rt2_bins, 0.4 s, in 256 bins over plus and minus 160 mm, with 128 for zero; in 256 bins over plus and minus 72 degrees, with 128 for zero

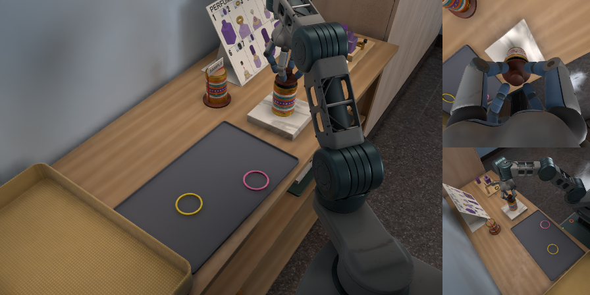R 507 -418 184, 0 0 -100, -98 -18 0, 48, tips 0 -34 157, 34 0 157, 0 34 158, -33 0 157. Base. Camera 56 508 843, 44 -57 -69, -81 -59 -2

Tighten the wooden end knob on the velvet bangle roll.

0 128 128 128 128 128 212 179 128 128 128 128 128 128 128 128 128 128 128 128 128 128 128
